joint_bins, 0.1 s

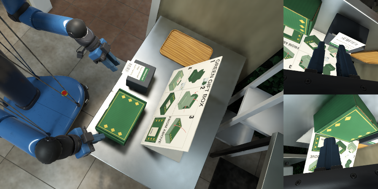R joints 2 11 104 33 -87 -47, 581 -111 145, 41 53 -74, -78 62 1, 0. L joints -3 -17 128 -1 -63 18, 487 199 135, 75 -2 -67, -17 96 -22, 26. Torso joints 695. Base. Camera 717 -213 991, -7 37 -93, 91 41 9

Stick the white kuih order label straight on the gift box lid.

128 128 128 128 128 128 11 136 125 126 139 135 137 89 128 128 128 128
